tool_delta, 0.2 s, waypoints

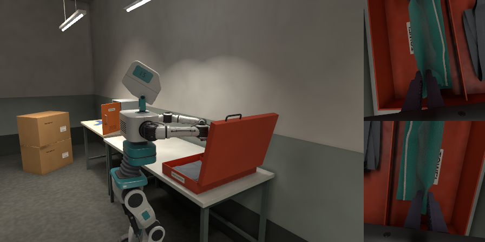R 377 607 1672, 14 97 17, 78 -22 58, 11. L 261 607 1828, 34 93 -11, -79 22 -58, 9. Base. Camera 1512, 0 19 98, 100 -1 0

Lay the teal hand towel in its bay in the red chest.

R500511514495500500495 L496490513505500501497
